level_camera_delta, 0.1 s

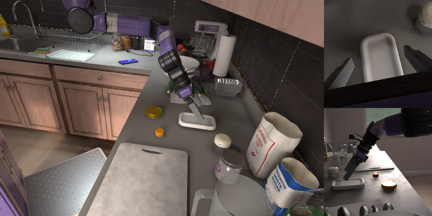R 202 433 692, 59 80 -8, -13 0 -99, 110. Camera 509, 4 53 85, 100 -7 0

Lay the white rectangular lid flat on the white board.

R493502501
